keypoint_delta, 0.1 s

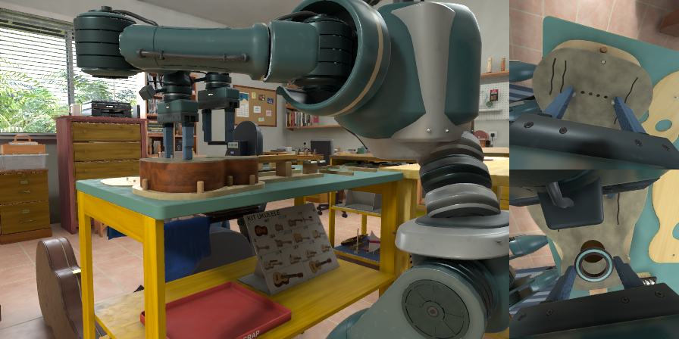R -93 -7 887, 0 100 0, -75 0 66, 69. L -179 32 808, 0 100 0, -67 0 74, 74. Base. Camera 962, 0 8 100, 100 0 0

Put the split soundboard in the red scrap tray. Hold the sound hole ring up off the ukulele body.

R509480501505500512497501487 L500489500507500493493500507 B500500500
